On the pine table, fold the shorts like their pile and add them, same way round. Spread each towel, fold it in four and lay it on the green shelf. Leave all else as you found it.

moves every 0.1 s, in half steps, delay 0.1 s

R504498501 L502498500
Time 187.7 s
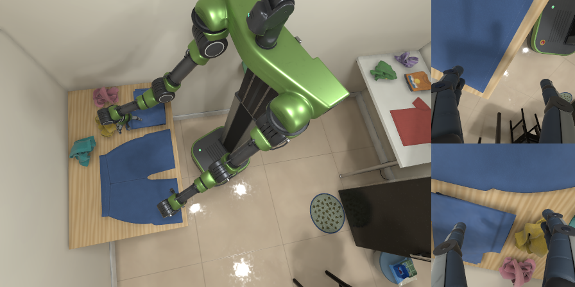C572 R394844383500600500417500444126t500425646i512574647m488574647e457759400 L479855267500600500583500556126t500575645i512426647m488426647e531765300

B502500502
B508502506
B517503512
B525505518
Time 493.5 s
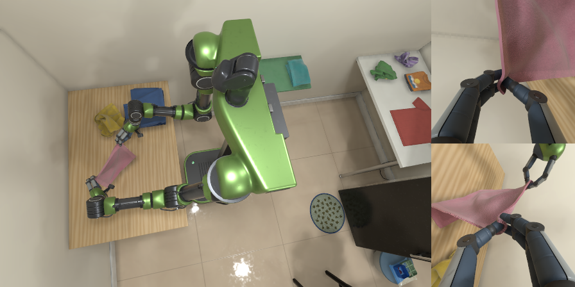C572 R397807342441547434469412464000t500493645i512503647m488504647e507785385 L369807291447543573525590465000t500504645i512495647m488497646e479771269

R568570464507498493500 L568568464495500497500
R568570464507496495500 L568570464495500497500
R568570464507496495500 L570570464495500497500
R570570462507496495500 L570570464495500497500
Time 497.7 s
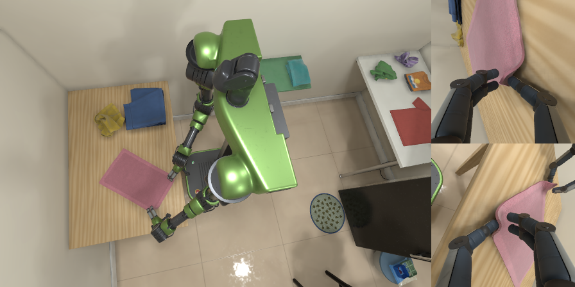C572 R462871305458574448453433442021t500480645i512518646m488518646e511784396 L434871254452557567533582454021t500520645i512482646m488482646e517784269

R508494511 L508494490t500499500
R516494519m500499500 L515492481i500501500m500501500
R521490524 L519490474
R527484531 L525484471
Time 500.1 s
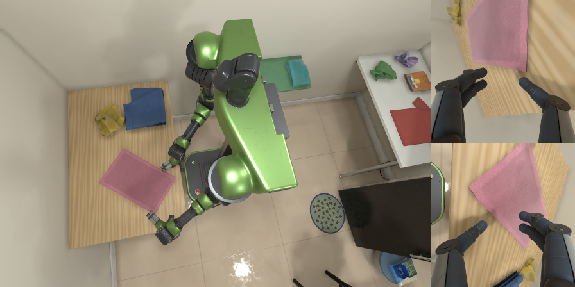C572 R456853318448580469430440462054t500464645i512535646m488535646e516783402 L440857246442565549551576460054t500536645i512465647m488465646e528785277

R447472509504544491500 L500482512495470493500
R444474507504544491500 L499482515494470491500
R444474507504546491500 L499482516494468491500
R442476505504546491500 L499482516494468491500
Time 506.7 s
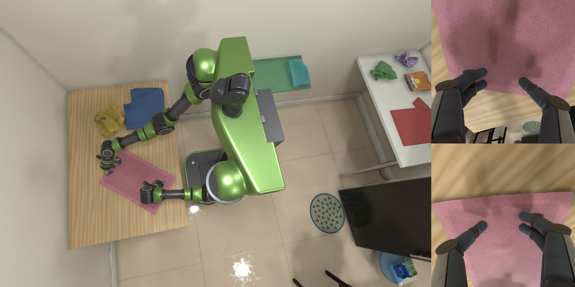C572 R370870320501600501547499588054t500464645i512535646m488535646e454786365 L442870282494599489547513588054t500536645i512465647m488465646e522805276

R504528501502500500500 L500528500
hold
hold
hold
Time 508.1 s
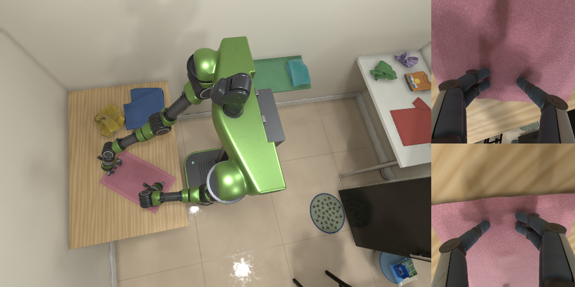C572 R370876320501600502547498588043t500469646i512529647m488528647e451784363 L442876282498600497547503588044t500531645i512470647m488471646e519804276

Rt500505500i500495500m500495500 Lt500496501i500505500
Rt500505500i500495500m500495500 Lt500496500i500505500m500505500
Rt500505500i500495500m500495500 Lt500495500i500505500m500505500
Rt500505500i500495500m500495500 Lt500495500i500505500
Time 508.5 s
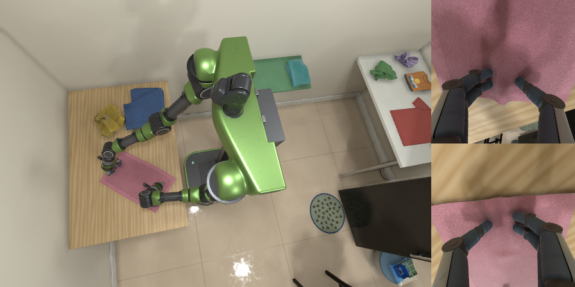C572 R370876320501600502547498588034t500473645i512524647m488524647e451784363 L442876282498600497547503588037t500529646i512474647m488475646e519804276

Rt500505500i500495500m500495500 Li500505500m500505500
Rt500505500i500495500m500495500 Lt500495500i500505500m500505500
Rt500505500i500495500m500495500 Lt500495500i500505500
Rt500505500i500495500m500495500 Li500505500m500505500
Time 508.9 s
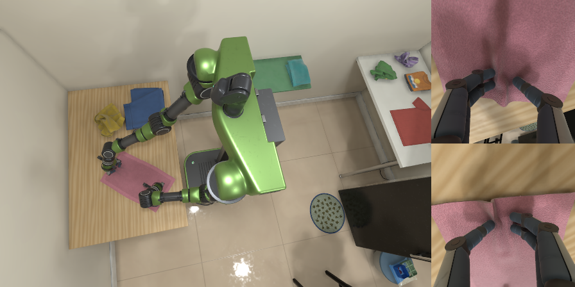C572 R370876320501600502547498588024t500478645i512519647m488519647e451784363 L442876282498600497547504588028t500524645i512479646m488480646e519804276

Rt500505500i500495500m500495500 Lt500495500i500505500m500505500
Rt500504500i500495500m500495500 Li500505500m500505500
Rt500504500i500495500m500495500 Lt500496500i500505500m500505500
Rt500504500i500495500m500495500 Lt500496500i500505500m500505500
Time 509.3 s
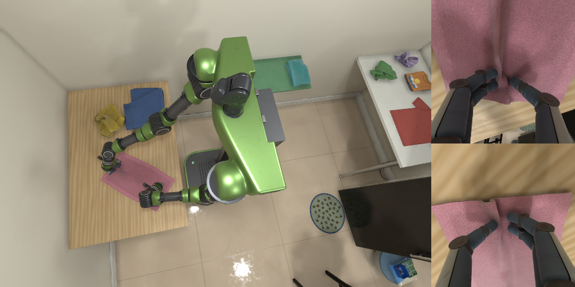C572 R370876320501600502547498588014t500483645i512514647m488514647e451784363 L442876282498600497547504588018t500520645i512483646m488485646e519804276

Rt500505500i500495500m500495500 Lt500496500i500505500m500505500
Rt500499500i500495500m500494500 Lt500495500i500505500m500505500
Rt500499500i500494500m500494500 Lt500495500i500506500m500505500
Ri500494500m500494500 Lt500495500i500501500m500505500
R504508501i500494500m500498500 Lt500499500m500506500
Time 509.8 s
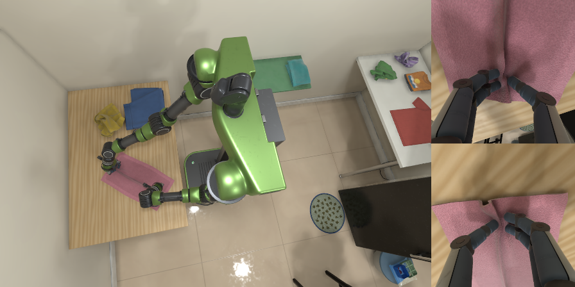C572 R370876320501600502547498588009t500483646i512509647m488509647e451784363 L442876282498600497547504588010t500516646i512487647m488490647e519804276

Rt500508497i500494497m500494497 Lm500506499
Rt500520491i500486492m500485492 Lt500499499i500502499m500502499
Rt500530483i500478487m500477487 Lt500487495i500511496m500510495
Rt500530483i500478488m500477488 Lt500476488i500519491m500519490
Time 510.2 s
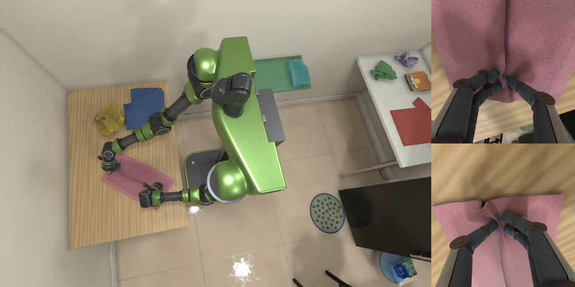C572 R370876320501600502547498588002t500485645i512504645m488505645e451783363 L442876282498600496547504588009t500516646i512487647m488493647e519804276

Lt500469481i500526487m500525486
Ri500479489 Lt500471483i500524488
Rm500479488 Lm500524487
Lt500473484
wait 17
R504492501498500500500 L504494499498500500500
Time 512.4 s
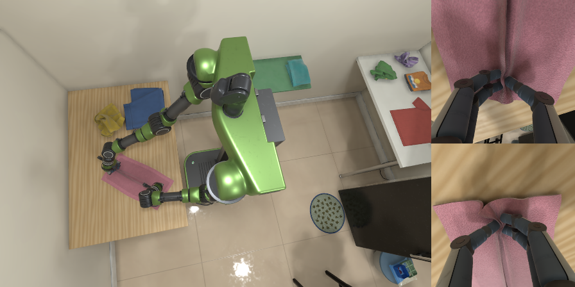C572 R370876320501600502547498588000t500487644i512503645m488503645e451784363 L442876282498600497547504588002t500511644i512489645m488494646e519804276

R502478500496500503500 L504480499494500501500
R502466498493500504500 L502468498487500505500
R499456494489500506500 L501458494480500510500
R498450490485500507500 L498452490474500513500
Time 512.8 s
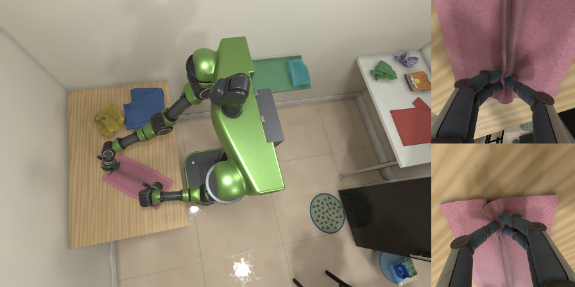C572 R370874320500600500547499588000t500487644i512503645m488503645e454786364 L442874282497600494547507588001t500511643i512490645m488494646e520804276

R495450485484500509500 L495450487469500516500
R490448482482500510500 L493450483467500519500
R489450478480500510500 L490452480465500519500
R487450476484500509500 L489452476469498516500
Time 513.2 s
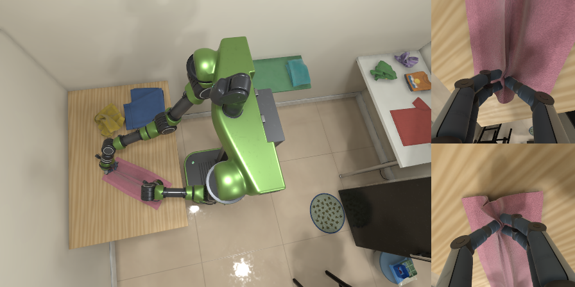C572 R369865317495599491546510588000t500487644i512503645m488503645e458789367 L440865279488596476546527585001t500511643i512490645m488494646e525805276

R489452474487500507500 L489452476474500513500
R487452474489500506500 L489452474480500510500
R486452472 L489454474482500510500
R486454472493500504500 L486456472484500509500
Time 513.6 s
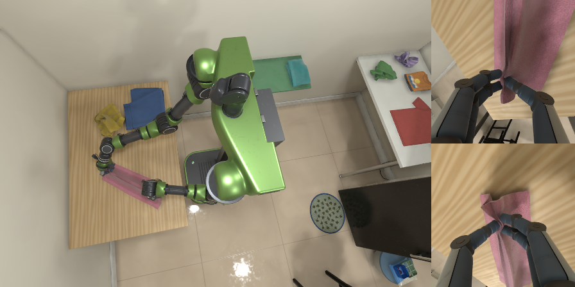C572 R367859313492598484546518587000t500487644i512503645m488503645e459790367 L438859275481591464543540581001t500510643i512490646m488494646e527805276

R486454470493500504500 L486456472484500509500
R486458472493500504500 L486458472485500507500
R488460472495500503500 L486460472487500507500
R488462472495500503500 L489464474487500507500
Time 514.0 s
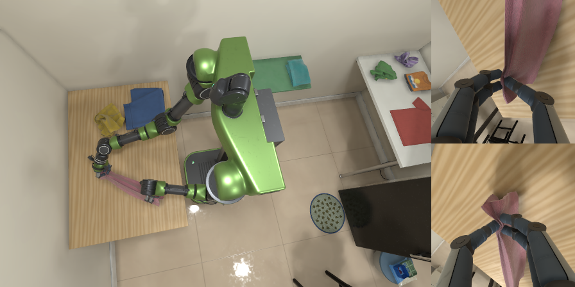C572 R364851308490597480546523586000t500487644i512503645m488503645e458789366 L435851270477586455541550576001t500510643i512490646m488494646e527805276

R489466474495500503500 L489470476489500506500
R491476484 L493478483491500504500
hold
hold
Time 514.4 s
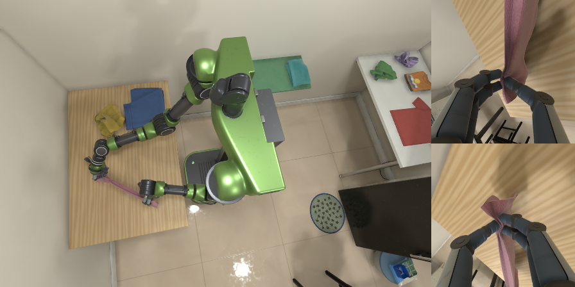C572 R362846304488597477545526585000t500487644i512503645m488503645e457788365 L433846266474583451539556573001t500510643i512490646m488494646e526805276

hold
hold
hold
hold
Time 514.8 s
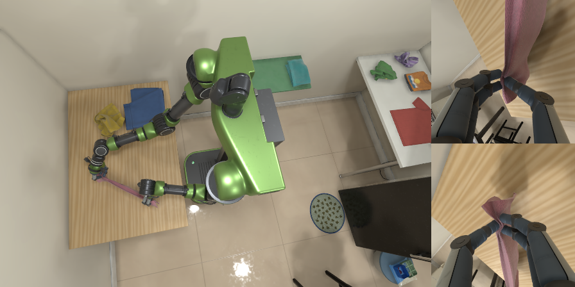C572 R362846304488597477545526585000t500487644i512503645m488503645e456788364 L433846266474583450539556573001t500510643i512490646m488494646e526805276

hold
hold
hold
hold
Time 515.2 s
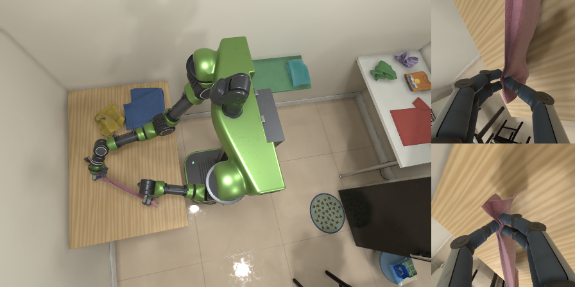C572 R362846304488597477545526585000t500487644i512503645m488503645e456788364 L433846266474583450539556573001t500510643i512490646m488494646e526805276

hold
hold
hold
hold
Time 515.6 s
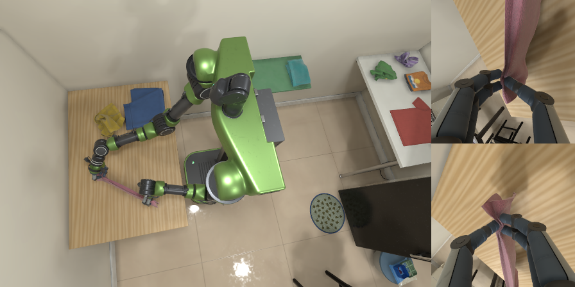C572 R362846304488597477545526585000t500487644i512503645m488503645e456788364 L433846266474583450539556573001t500510643i512490646m488494646e526805276

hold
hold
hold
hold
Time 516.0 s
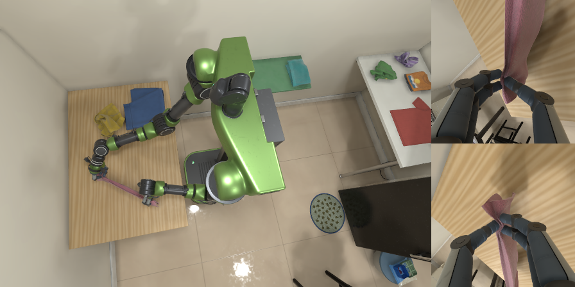C572 R362846304488597477545526585000t500487644i512503645m488503645e456788364 L433846266474583450539556573001t500510643i512490646m488494646e526805276

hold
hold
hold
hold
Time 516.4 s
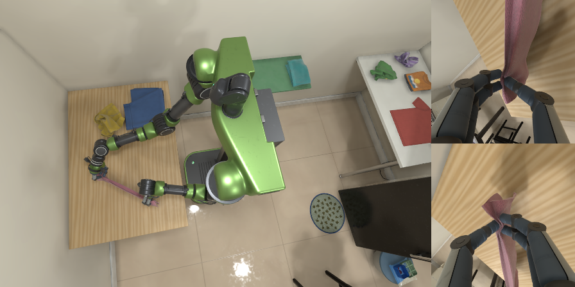C572 R362846304488597477545526585000t500487644i512503645m488503645e456788364 L433846266474583450539556573001t500510643i512490646m488494646e526805276

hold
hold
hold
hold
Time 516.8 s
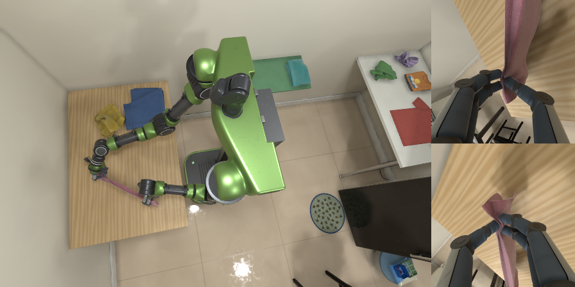C572 R362846304488597477545526585000t500487644i512503645m488503645e456788364 L433846266474583450539556573001t500510643i512490646m488494646e526805276

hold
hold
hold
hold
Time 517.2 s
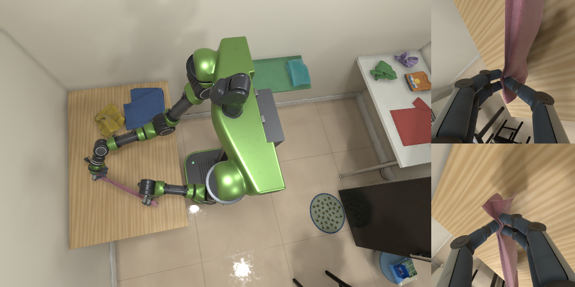C572 R362846304488597477545526585000t500487644i512503645m488503645e456788364 L433846266474583450539556573001t500510643i512490646m488494646e526805276

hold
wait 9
R508504511498500502500 L508506511
R514512520495500503500 L514512520498500502500
R518518531493500504500 L518518531
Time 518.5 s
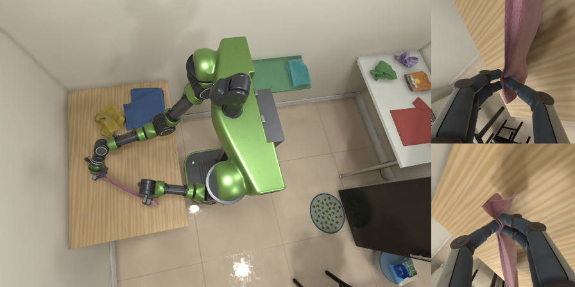C572 R362846304488596477545526585000t500487644i512503645m488503645e457788365 L434846267474583450539556573001t500510643i512490646m488494646e526805276

R522518536491500504500 L522518536496500503500
R522514540491500506500 L522516540496500503500
R525514544489500506500 L525514542495500503500
R526512548489500506500 L525512546
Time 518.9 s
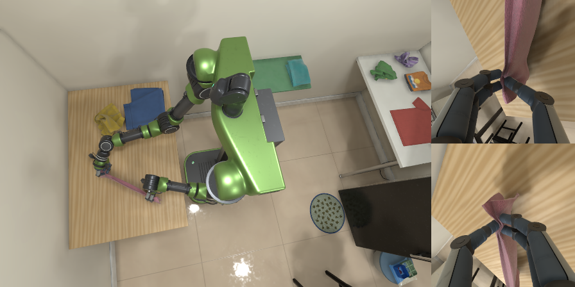C572 R365849310486595472544531584000t500486644i512503645m488503645e461792369 L437849272473581449539558572001t500510643i512490646m488494646e529805276

R528510549489500506500 L528510547495500503500
R529510551489500506500m500480489 L528510549495500503500
R529512551487500507500 L528512549493500504500
R529514551487500507500 L529516551493500505500
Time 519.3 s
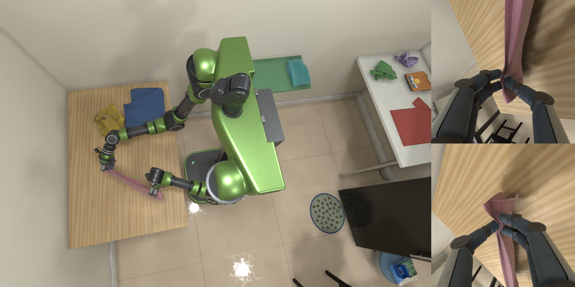C572 R369851317483593467543537582000t500486644i512503645m488503644e469796374 L440851279472580446538561570001t500510643i512490646m488494647e532804275

R528518549487500507500 L529520551491500506500
R528522549487500507500 L528524549489500506500
R526526548487500507500 L527526546489500506500
R525532546485500507500 L525530544489500506500
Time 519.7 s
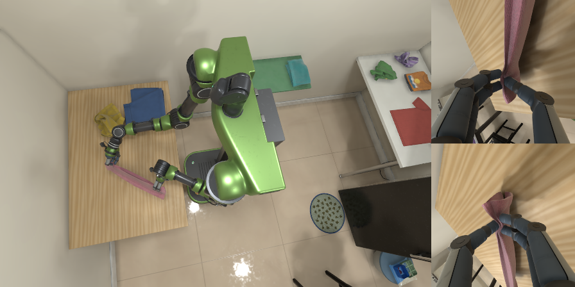C572 R373854325479589460542545579000t500486644i512502644m488502644e476799378 L445854288470575442536566566001t500510643i512490646m488493647e534804273

R523536542485500507500 L525536542491500506500
R522538538485500507500 L522538538491500506500
R522538536485500509500 L522540536491500506500
R521540533487500509500 L519540533491500506500
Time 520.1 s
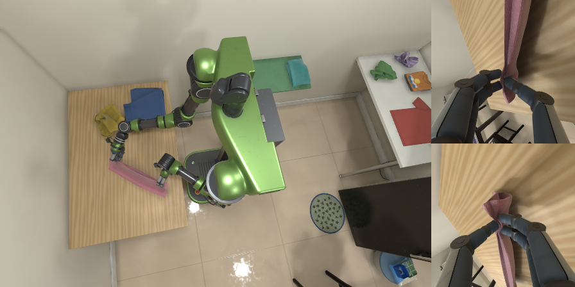C572 R376859331476585454540552575000t500486644i512502644m488502644e480801381 L448859293468571438534570563001t500510643i512490646m488493647e533804272

R518540531487500507500 L518542529493500504500
R516540527489502506500i500481489 L517540525493500504500
R515542525489502506500 L515540524495500503500
R513540522489500506500 L515538522495500505500
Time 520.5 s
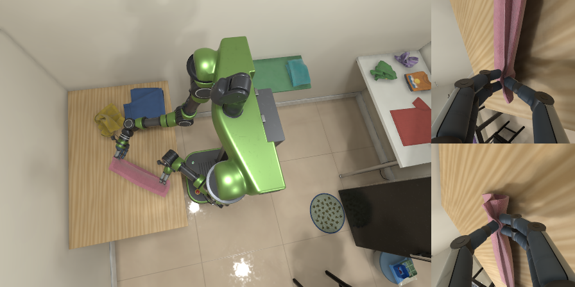C572 R379866337472580447538560571000t500486644i512502644m488502644e482801383 L451867299466567434532574559001t500510643i512490646m488493647e532804272

R512536518491500506500 L512536520495500505500
R509524513 L511526512
R505512507 L505514507
R502504502498500500500
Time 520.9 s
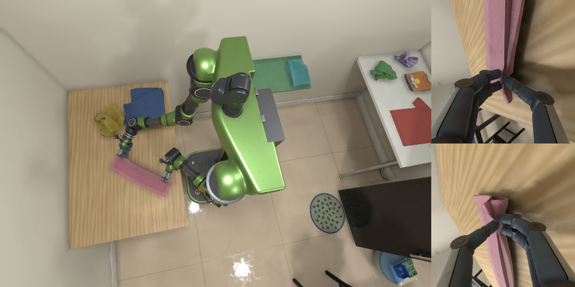C572 R381872339470577444536564568000t500486644i512502644m488502644e481801384 L452872302464564432530577557001t500510643i512490646m488493647e530805273

hold
R502498500
hold
Rt500527485i500484491m500484491 Lt500477488i500520490m500521488
R502496500t500514493i500498497m500498497 L502498500t500490495i500508495m500508494
Rt500498500i500513502m500513502 L502496500t500506502i500495500m500492499
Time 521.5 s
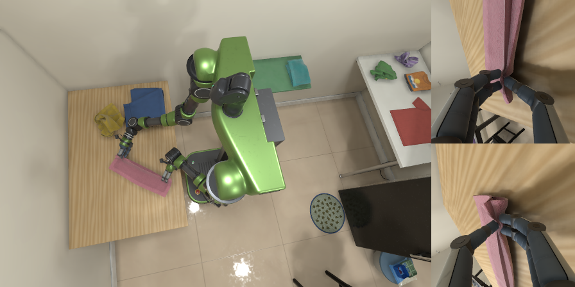C572 R381872340470577443536564568000t500486644i512502644m488502644e481801384 L452872302464564432530577557001t500510643i512490646m488493647e530805274

R502494500t500492501i500518502m500518502 Lt500513503i500490501m500486500
R502494500t500490502i500518503m500518503 L502494500t500515503i500489501m500486500
R502494500i500511501 Lm500490501
R503494504t500497500i500504500m500504500 L505494503t500503500i500497500m500497500
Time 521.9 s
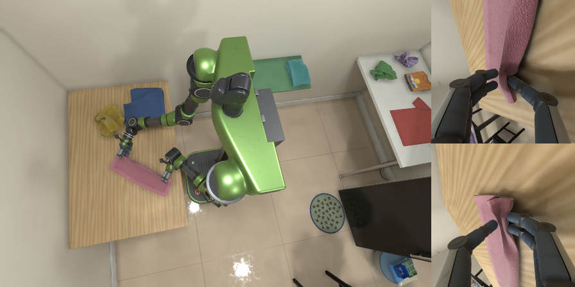C572 R381872340470577443536564568020t500480645i512518646m488518646e481801384 L452872302464564432530577557021t500520645i512482647m488482646e530805274

R506494509 L508494509
R511492516t500501500i500499500m500499500 L511492516i500501500m500501500
R515488522 L515488522t500499500
R518480527 L515480525
